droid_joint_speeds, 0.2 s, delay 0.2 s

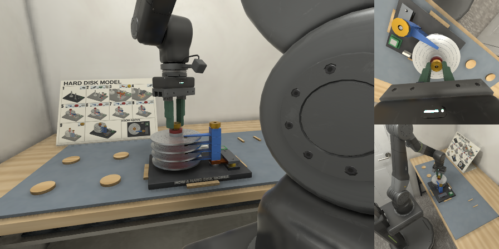R joints -15 27 104 2 48 166, 454 43 144, 1 3 -100, -47 88 2, 27. Torso joints 476. Base. Camera -23 175 261, 92 -32 -24, -34 -94 -3

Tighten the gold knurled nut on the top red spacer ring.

[0.00, 0.01, -0.01, 0.00, 0.01, 0.00, 0.65, 0.000, 0.000, 0.000, 0.00]
